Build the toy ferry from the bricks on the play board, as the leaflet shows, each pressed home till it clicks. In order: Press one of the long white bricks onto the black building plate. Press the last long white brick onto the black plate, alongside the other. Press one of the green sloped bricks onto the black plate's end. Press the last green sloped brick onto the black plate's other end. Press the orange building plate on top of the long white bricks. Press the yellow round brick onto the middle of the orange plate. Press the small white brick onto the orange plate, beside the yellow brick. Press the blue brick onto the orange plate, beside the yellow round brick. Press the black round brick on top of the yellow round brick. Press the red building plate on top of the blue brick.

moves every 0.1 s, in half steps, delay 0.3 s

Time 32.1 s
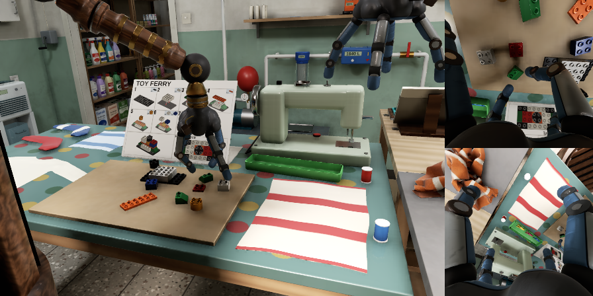C521 R584533436500600500413500550196t500390679i609500679m500609679r391500679e483471411 L482603484499600500416499446044t500532679i646500658m500468679r356500659e397474468

hold
L500498496502500500500
L498498498
hold
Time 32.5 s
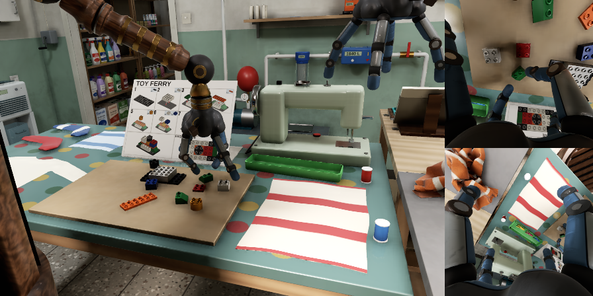C521 R584533436500600500413500550196t500390679i609500679m500609679r391500679e483471411 L483604483500600499418500442044t500532679i646500658m500468679r356500659e398474466

hold
hold
L498510498
L496522498t500498500m500503500r498500498
L494526498t500495500m500505500
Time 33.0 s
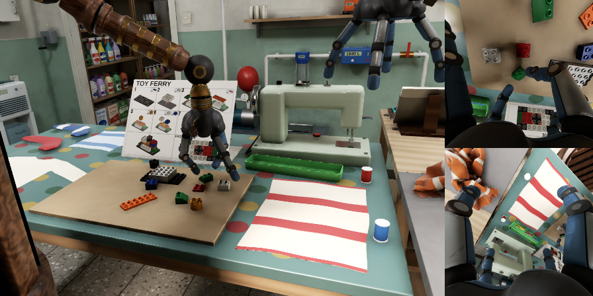C521 R584533436500600500413500550196t500390679i609500679m500609679r391500679e483471411 L483604483500600500418500442044t500532679i646500658m500468679r356500659e398474466

L496522500m500505500
L500512498t500495500m500505500
Lt500498500m500503499
Lt500494497i497500502m500510495r500500499
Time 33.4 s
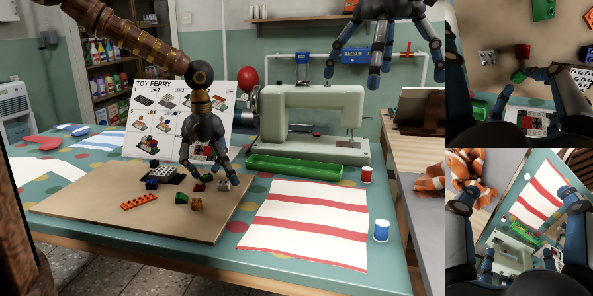C521 R584533436500600500413500550196t500390679i609500679m500609679r391500679e483471411 L482608483500600500418500442040t500530679i646500658m500470679r356500660e400476464

Lt500499499i499500500m500502499r497500497
L498492498t500495498i498500501m500507497r499500499
L498486498t500492496i493500505m500512495r501500501
L492478500500496500500t500485492i494500505m500522488r504500503
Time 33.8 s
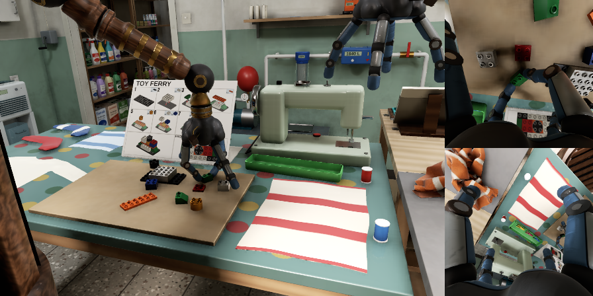C521 R584533436500600500413500550196t500390679i609500679m500609679r391500679e483471411 L483610483500600500418500442030t500525678i645500658m500476678r357500661e401477463

L482474502500492500500t500480489i492500506m500528483r506500505
L468474506500486500500i492500506r507500505e464492514
L452478508500480500500i492500505r508500506e450494512
L432478514500474500500i492500505e432498508
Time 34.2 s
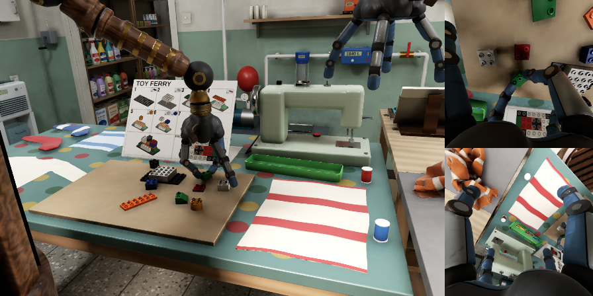C521 R584533436500600500413500550196t500390679i609500679m500609679r391500679e483471411 L482607483500600500419500441026t500524677i639500663m500478677r361500664e398476465

L418478516498468500500i492500505r506500504e420502502
L412484518498464500500i493500504r502500501e418504494
L410492518500462502500i493500504e424506486
L414498518500462502500i493500504r501500500e432506482
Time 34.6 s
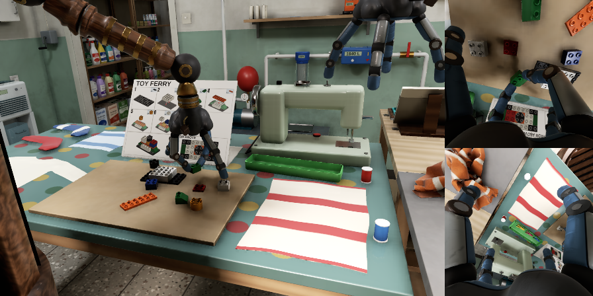C521 R584533436500600500413500550196t500390679i609500679m500609679r391500679e483471411 L472602486500600501429500430025t500523677i630500669m500478677r369500670e385475467

L420502516500466500500i494500503r504500502e440506480
L434504514500472500500i494500503r505500503e454504482
L450504508500478502500i495500502r506500503
L466502504500486502500
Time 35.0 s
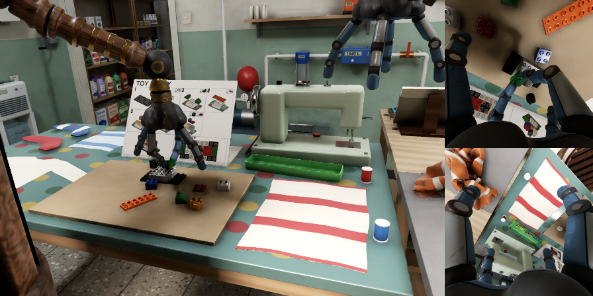C521 R584533436500600500413500550196t500390679i609500679m500609679r391500679e483471411 L450600491500600500454500411025t500523677i621500674m500478677r373500672e362476463

L478502502500492502500
L488502502500494502500r503500501
L494500500r504500501
L496498498
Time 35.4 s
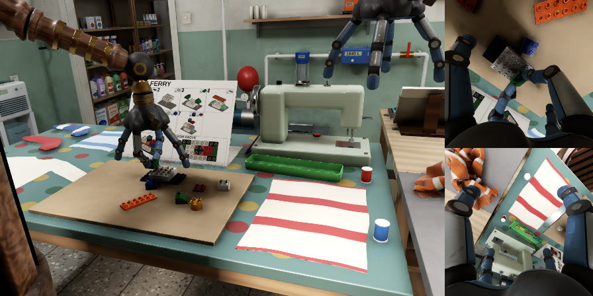C521 R584533436500600500413500550196t500390679i609500679m500609679r391500679e483470411 L440601493500600500467500406025t500523677i616500676m500478677r379500675e356477461

L498498498500500500500r503500501
hold
hold
hold
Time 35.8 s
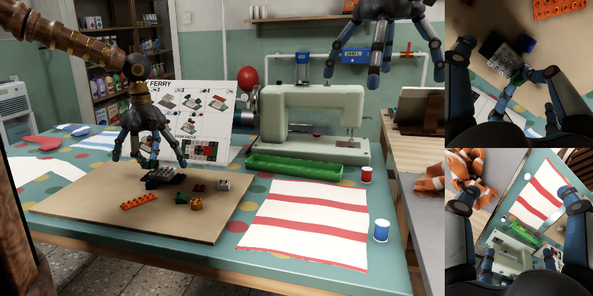C521 R584533436500600500413500550196t500390679i609500679m500609679r391500679e483470411 L438601494499600500470500405025t500523677i615500676m500478677r383500676e355477460

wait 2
L498502496
L496508496
L498514496
L502516496
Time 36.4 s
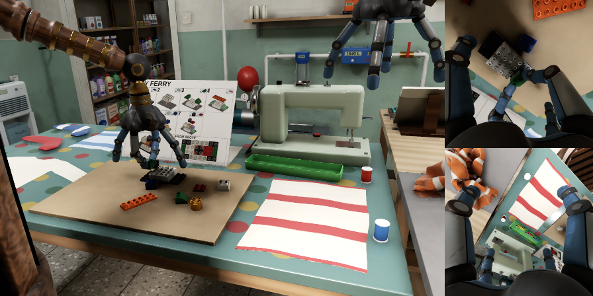C521 R584533436500600500413500550196t500390679i609500679m500609679r391500679e483470411 L438602494500600500470500405025t500523677i615500676m500478677r384500677e355477460

L504514496
L504512496
L504510496
L502508498
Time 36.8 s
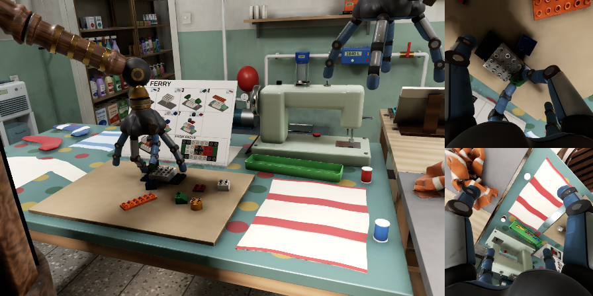C521 R584533436500600500413500550196t500390679i609500679m500609679r391500679e483470411 L438605493499600500470500405025t500523677i615500676m500478677r384500677e357479459

L502504496
hold
L502500496
L502502500
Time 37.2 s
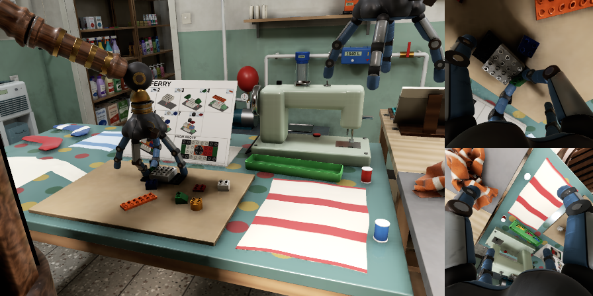C521 R584533436500600500413500550196t500390679i609500679m500609679r391500679e483470411 L439608493499600500470500405025t500523677i615500676m500478677r384500677e359480458

L500504500
L500508498
L500510496
L500512496
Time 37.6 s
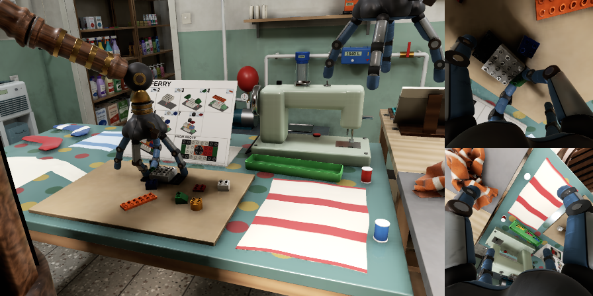C521 R584533436500600500413500550196t500390679i609500679m500609679r391500679e483470411 L439608493499600500470500405025t500523677i615500676m500478677r384500677e359480458

L500514496
L500514496
L500514496
hold
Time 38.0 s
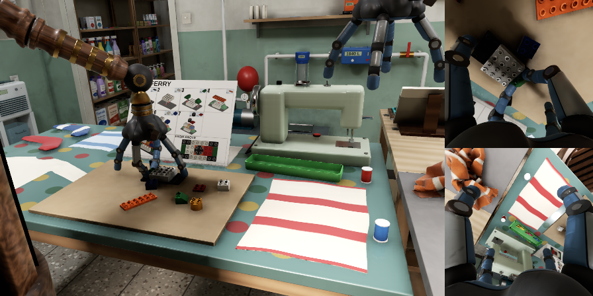C521 R584533436500600500413500550196t500390679i609500679m500609679r391500679e483470411 L439609493499600500470500405025t500523677i615500676m500478677r384500677e360480458

hold
L500514496
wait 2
L500504496t500491495m500515492
L500498496t500501500m500501500e502496506
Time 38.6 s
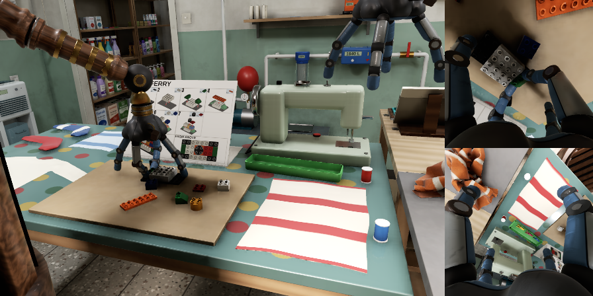C521 R584533436500600500413500550196t500390679i609500679m500609679r391500679e483470411 L439609493500600500470500405025t500522677i615500676m500478677r384500677e360480458

L502498496m500499500
L502498496t500501500m500499500
L500498496t500501500m500498500
L500494496t500502500i502500499m500497500r498500499
L500480496t500504500i504500498m500495500r496500498
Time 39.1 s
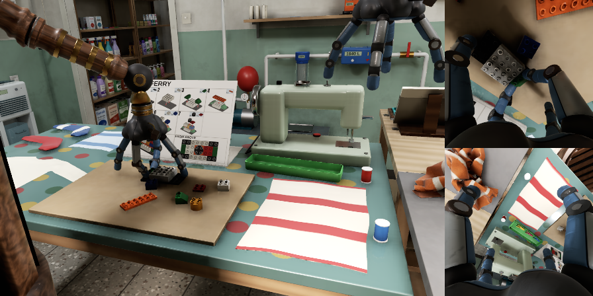C521 R584533436500600500413500550196t500390679i609500679m500609679r391500679e483471411 L439609493499600500470500405028t500525677i615500676m499477677r384500677e359480459

L502466494500498500500t500503500m500497500
L510464484500496500500i510500495m500497500r490500495
L520470470500494500500t500502501i514500493m501498501r482500490
L534482450500490500500t500502501i520500488m501497501r481500488
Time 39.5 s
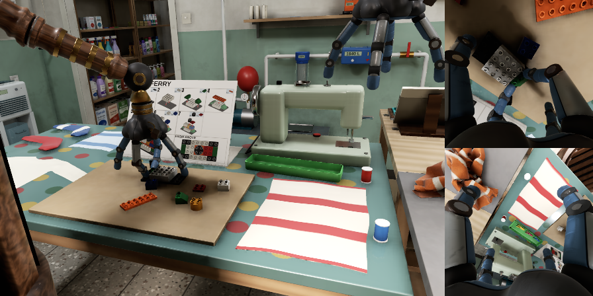C521 R584533436500600500413500550196t500390679i609500679m500609679r391500679e483471411 L439606493500600500470500405036t500528677i618500675m499473677r382500676e357479459

L546492430500484500500t500503501i514500491r483500488e520520482
L554496416500482500500i512500491r489500491
L558498412500482500500i508500493r493500494
L560504410500480500500i506500495r496500497
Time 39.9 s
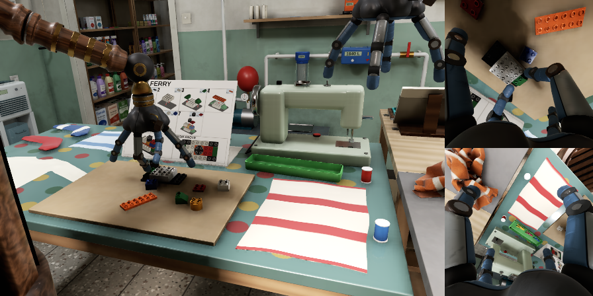C521 R584533436500600500413500550196t500390679i609500679m500609679r391500679e483471411 L443601487500600500475500403040t500530678i631500668m500470678r367500667e356480457

L556508414500480500500i504500497e542534462
L550508424500484500500r499500499e540528468
L540508438502488500500e534524472
L528508456502492500500
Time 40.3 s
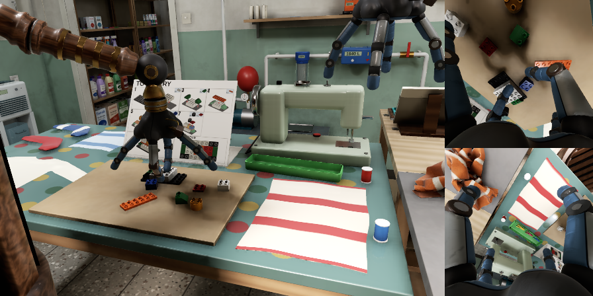C521 R584533436500600500413500550196t500390679i609500679m500609679r391500679e483470411 L457601466500600499491499400043t500532679i644500658m500469678r355500658e364489447

L516506472500494500500
L508502484r499500500
L504500490
L502500494
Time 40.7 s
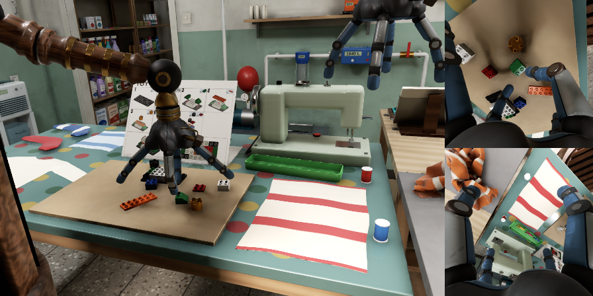C521 R584533436500600500413500550196t500390679i609500679m500609679r391500679e483471411 L465603454500600500500500400043t500532679i646500657m500469678r355500658e369492443

hold
hold
hold
hold
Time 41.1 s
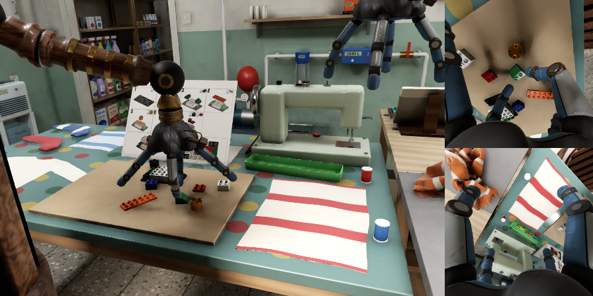C521 R584533436500600500413500550196t500390679i609500679m500609679r391500679e483471411 L466603452500600500501500400043t500532679i646500658m500469678r353500657e370493442

L500512498
L502524500t500498500m500502500
L502526500t500496500m500504500
L500522500t500496500
L498512500t500496500m500504500
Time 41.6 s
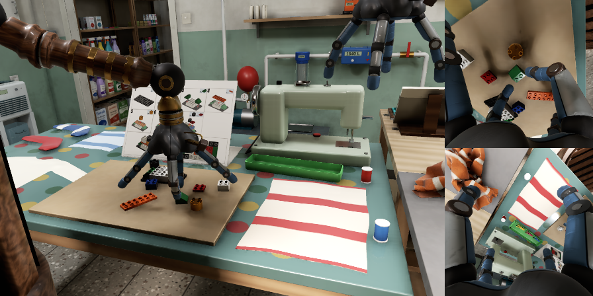C521 R584533436500600500413500550196t500390679i609500679m500609679r391500679e483471411 L466606452500600500501500400043t500532679i646500658m500469678r354500657e371494441

Lt500501500m500501500
Lt500495498i499500501m500508497r502500501
Lt500498500i500500499m500502500r501500500
L500494498t500497499i499500500m500505498
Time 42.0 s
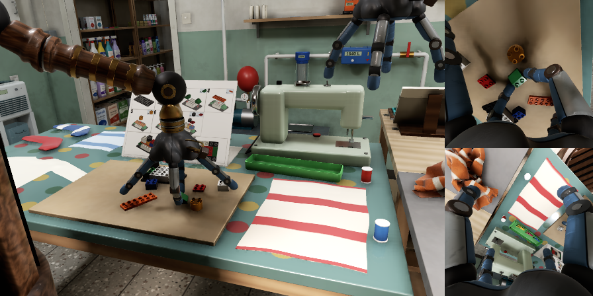C521 R584533436500600500413500550196t500390679i609500679m500609679r391500679e483471411 L466610453499600500501500400035t500527679i646500658m500473679r354500657e373495440

L500488500t500492496i496500503m500513494r500500499
L498480506500502500500t500484491i493500505m500524486r502500501
L496474514500504500500t500481489i492500506m500527483r505500504
L492478528500508500500t500481489i492500506r505500504
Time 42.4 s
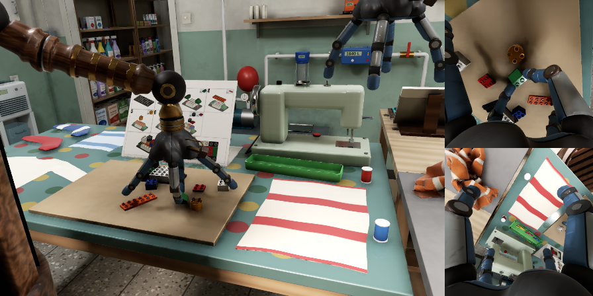C521 R584533436500600500413500550196t500390679i609500679m500609679r391500679e483471411 L466609453500600500501500400029t500525678i645500658m500476678r360500663e373495440

L490484544500512500500i492500505r503500502e500478536
L488486564500518500500i492500505r503500502
L484488578500522500500i492500505
L482490580500522500500r503500502
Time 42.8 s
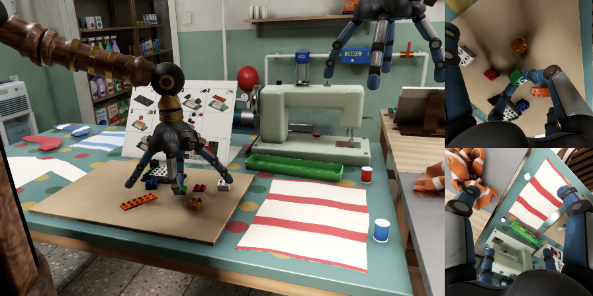C521 R584533436500600500413500550196t500390679i609500679m500609679r391500679e483471411 L465604459500600500495500400025t500523677i635500666m500479676r368500669e371491445

L482490576500520500500i495500503r503500502
L486490562500516500500i495500503
L490492550500512500500i495500503e510478530
L494496532500510500500i495500503e510484524
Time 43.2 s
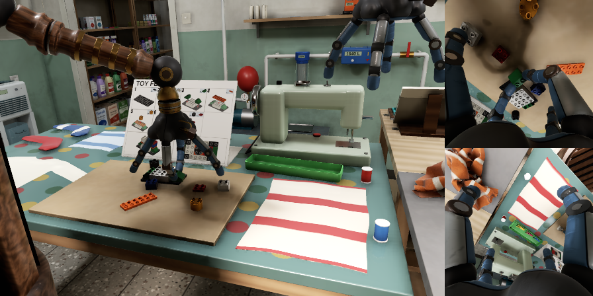C521 R584533436500600500413500550196t500390679i609500679m500609679r391500679e483470411 L462602475500600500480500402025t500523677i627500670m500479676r371500671e371487452

L496498520i495500503e508490514
L498498512502502500500i495500503m500526484
L496498508502502500500i495500503
hold
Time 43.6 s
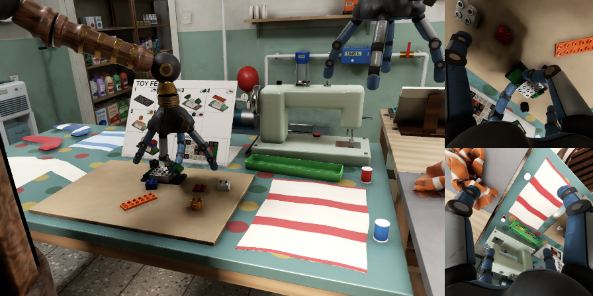C521 R584533436500600500413500550196t500390679i609500679m500609679r391500679e483471411 L460601485500600499471499404025t500523677i621500674m500479676r372500672e372482459

hold
hold
hold
hold
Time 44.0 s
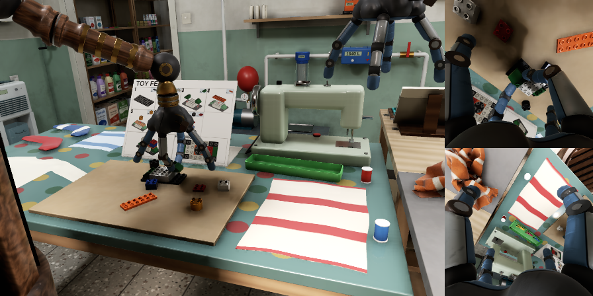C521 R584533436500600500413500550196t500390679i609500679m500609679r391500679e483471411 L460601486500600500470500404025t500523677i616500677m500479676r372500672e372482459

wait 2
L504504498496500500500
L508508500494500500500
L506514500
L500518498
L494516498
L494512498
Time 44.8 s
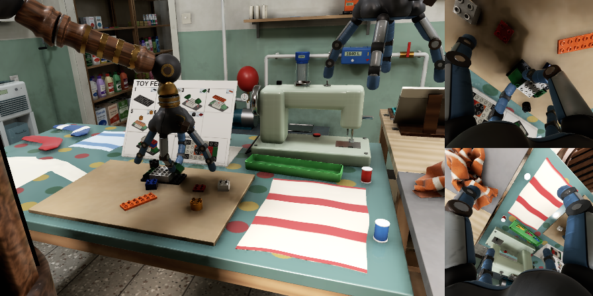C521 R584533436500600500413500550196t500390679i609500679m500609679r391500679e483471411 L460603487500600498470498404025t500523677i616500677m500479676r372500672e374482460

L496510498
L498508498
hold
L500502496
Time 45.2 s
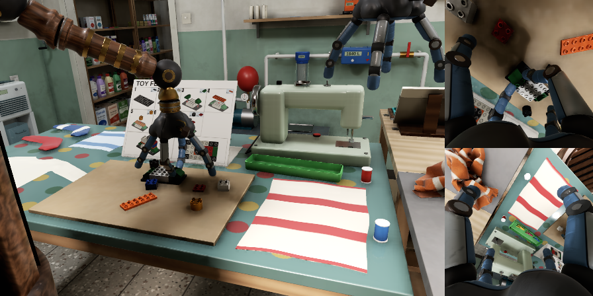C521 R584533436500600500413500550196t500390679i609500679m500609679r391500679e483471411 L460607487500600497470497405025t500523677i616500677m500479676r372500672e375483458

L500502498
L500502500
L500506500
L500510498
L500512496
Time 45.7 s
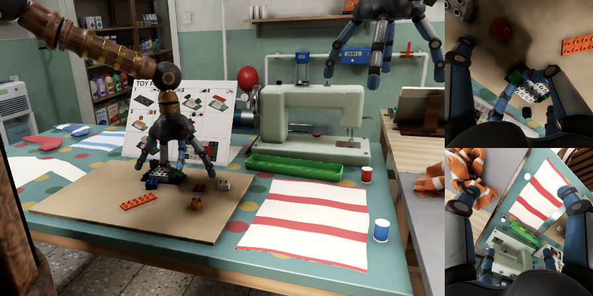C521 R584533436500600500413500550196t500390679i609500679m500609679r391500679e483471411 L460608487500600497470497405025t500523677i616500677m500479676r372500672e376483458

L500514496
L500514496
L498516496
hold
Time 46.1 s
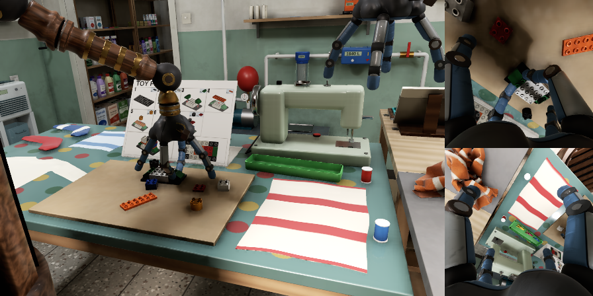C521 R584533436500600500413500550196t500390679i609500679m500609679r391500679e483471411 L460609487500600497470497405025t500523677i616500677m500479676r372500672e377483458

hold
hold
hold
hold
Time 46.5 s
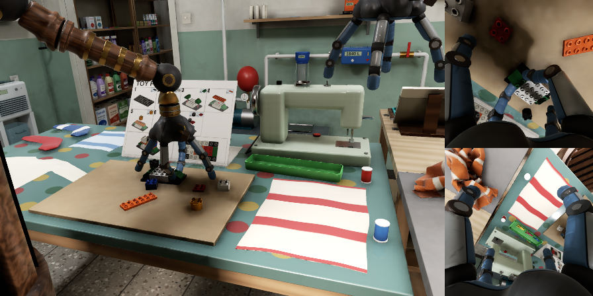C521 R584533436500600500413500550196t500390679i609500679m500609679r391500679e483471411 L460609487500600497470497404025t500523676i616500677m500479676r372500672e377484457

L500506496t500491495m500514493
L500498498t500499500m500501500
Lt500501500m500499500
Lt500501500m500499500
Lt500501499m500498499
L500496496t500502499
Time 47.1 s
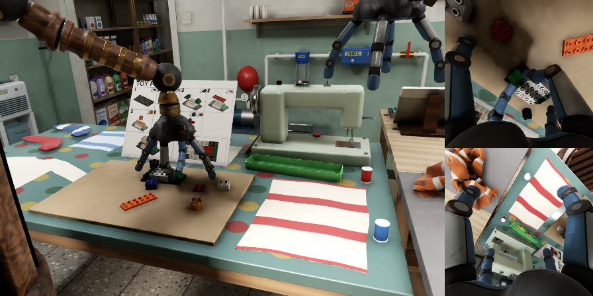C521 R584533436500600500413500550196t500390679i609500679m500609679r391500679e483471411 L460609487500600497470497405027t500524677i616500677m500478676r372500672e376484458

L500482498m500498500e498490510
L498468498e490486514
L498460498t500500501i507500497m500497501r496500497
L500460498t500502502i517500491m500496502r490500493
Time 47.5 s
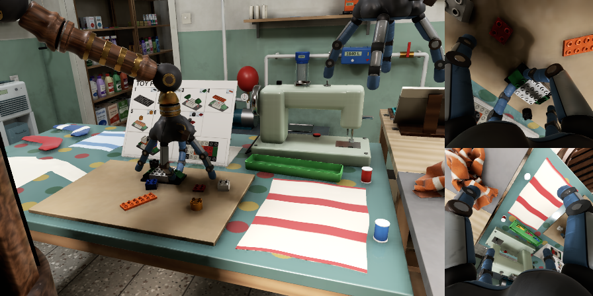C521 R584533436500600500413500550196t500390679i609500679m500609679r391500679e483471411 L460608487500600497470497405032t500527676i616500677m500476676r372500672e376483458

L500474498t500503502i520500489m500495502r490500492
Li516500489m500496502r489500492
Lt500502501i512500491m500497501
Lt500502501i510500492m500498501
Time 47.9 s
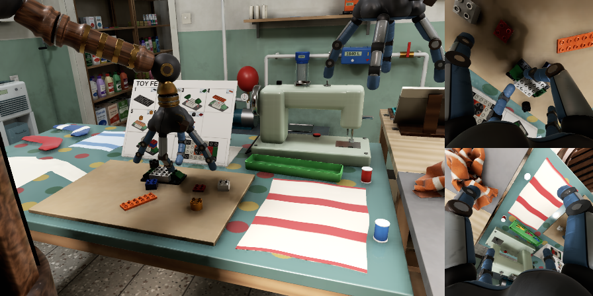C521 R584533436500600500413500550196t500390679i609500679m500609679r391500679e483471411 L460600487500600498470498405036t500528678i627500672m500473677r366500668e372481460

Lm500498501r495500496
Lt500512504m500488504r495500495
Lt500534507i501500499m500463507r495500495
Lt500556505i501500499m500443504r495500496
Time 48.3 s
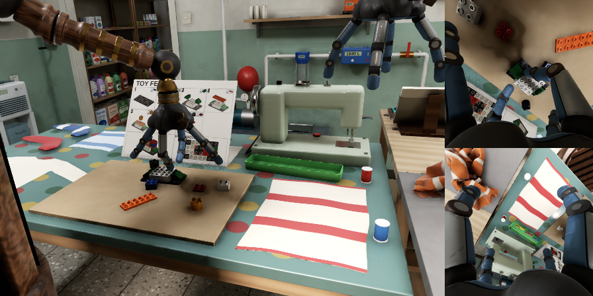C521 R584533436500600500413500550196t500390679i609500679m500609679r391500679e483471411 L460600487500600497470497405042t500531679i642500661m500469678r361500663e372481460

Lt500557499m500438497
Lt500544493i502500498m500453493r495500496
Lt500525494r495500496
Lt500512496r497500497
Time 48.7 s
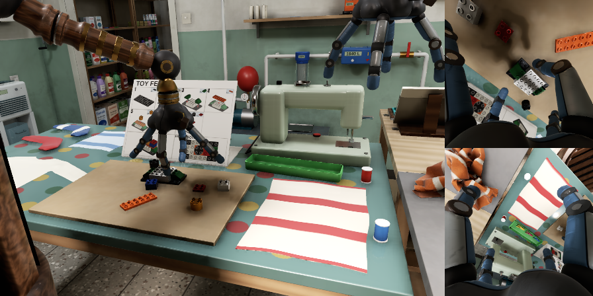C521 R584533436500600500413500550196t500390679i609500679m500609679r391500679e483471411 L460600487500600497470497405107t500564686i645500659m500438686r359500662e372481460

Lr499500499
Lr499500499
Lr497500497
Lt500493500i502500498m500502500r498500498
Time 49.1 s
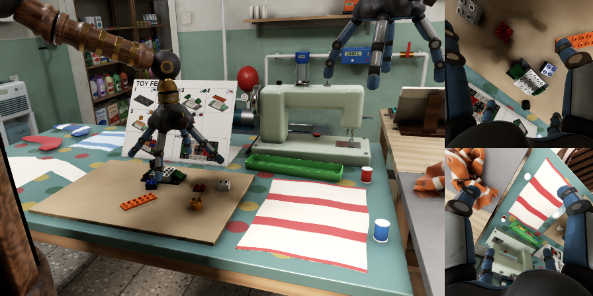C521 R584533436500600500413500550196t500390679i609500679m500609679r391500679e483471411 L460600487500600497470497405196t500609680i644500659m500392679r355500658e372481460

L494498490500492500500t500487500m500508500
L488498480500482500500t500488500m500512500
L482498470500476500500t500491500m500511500
L480498464500470500500t500494500m500511500
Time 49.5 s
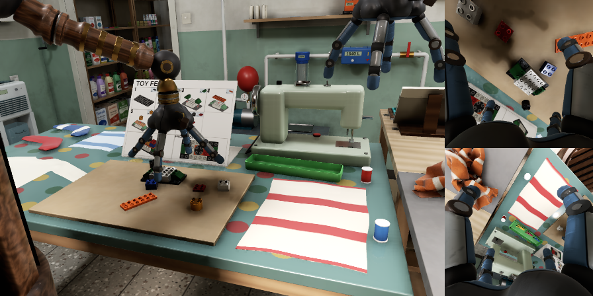C521 R584533436500600500413500550196t500390679i609500679m500609679r391500679e483471411 L460600487500600497470497405196t500609679i644500659m500391679r356500659e372481460

L480498460502466500500t500495500m500511500e476518468
L476498460502464502500t500496500m500511500e474518466
L476498458500462502500t500494500m500511500e474522460
L476500456500462500500t500493500m500511500e474522456
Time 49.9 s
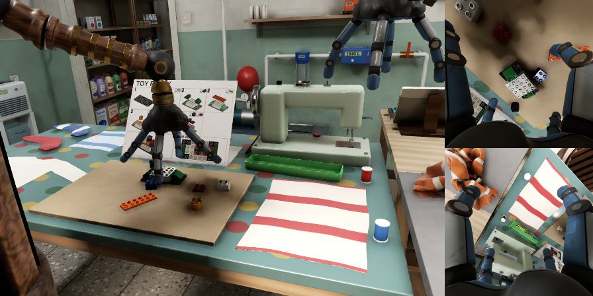C521 R584533436500600500413500550196t500390679i609500679m500609679r391500679e483470411 L456600480500600497492497400167t500593679i643500660m500407679r357500660e364486452

L476502458500462500500t500492500m500511500
L476504460500464502500t500492500m500511500
L478506460500468502500t500492500m500511500
L480506464500470502500t500492500m500512500
